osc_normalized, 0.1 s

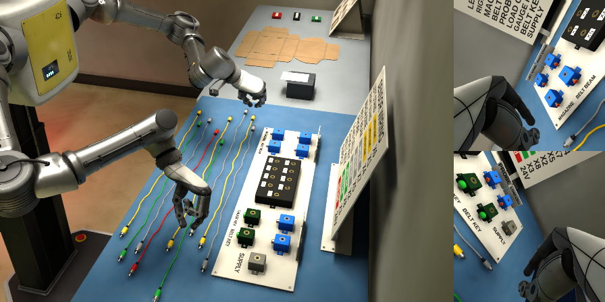R 624 -328 141, 0 -51 -86, 100 1 -1, 2, tips 16 36 133, 18 61 134, 7 47 79, -11 44 70. L 654 296 133, 0 51 -86, -100 -1 0, 0, tips 17 -38 132, 18 -60 133, 7 -47 79, -11 -44 70. Base. Camera 907 -1108 926, -20 80 -57, 97 24 1

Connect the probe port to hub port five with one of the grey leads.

[0.053, 0.020, -0.101, -0.076, 0.003, 0.002, 0.80, 0.000, 0.000, 0.000, 0.000, 0.000, 0.000, 0.000, 0.000, 0.000, 0.000, 0.000, 0.000, -0.009, 0.056, -0.087, 0.077, 0.001, -0.001, 0.81, 0.000, 0.000, 0.000, 0.000, 0.000, 0.000, 0.000, 0.000, 0.000, 0.000, 0.000, 0.000, 0.000, 0.000, 0.000]
